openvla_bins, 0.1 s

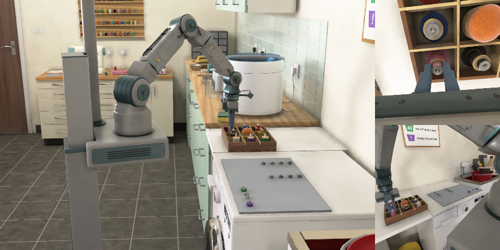R 209 -1 2092, 0 96 26, 4 26 -96, 19. Base. Camera 624, 0 -96 -27

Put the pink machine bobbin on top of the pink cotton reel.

128 128 128 128 128 128 1 128 128 128
